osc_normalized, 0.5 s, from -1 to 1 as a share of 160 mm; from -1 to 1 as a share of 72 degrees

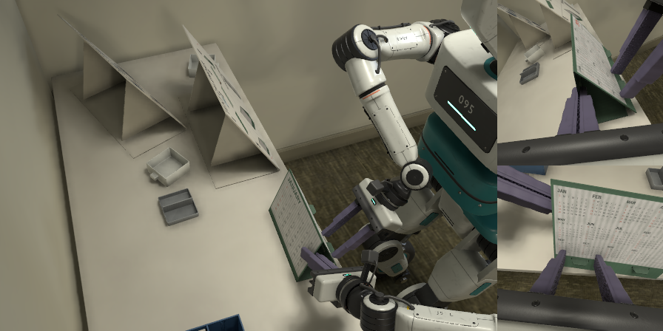R 455 64 53, 64 -4 -77, -5 -100 0, 52. L 535 90 85, 10 -87 -48, -95 5 -30, 1. Camera 851 598 1033, -22 -63 -74, -94 33 0

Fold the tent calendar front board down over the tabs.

[0.150, -0.007, -0.034, 0.000, 0.000, 0.000, 0.19, 0.034, 0.000, 0.004, 0.000, 0.000, 0.000, 1.00]
